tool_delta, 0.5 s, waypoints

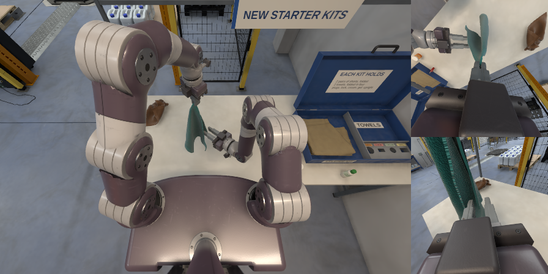R 14 751 428, -72 23 66, 68 1 74, 25. L -40 535 450, 3 100 7, -71 -3 70, 3. Base. Head 0 62. Camera 1829, 0 88 47, 100 0 0

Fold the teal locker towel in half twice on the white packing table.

R500499503500500500488 L500500500500500500497 B500500500
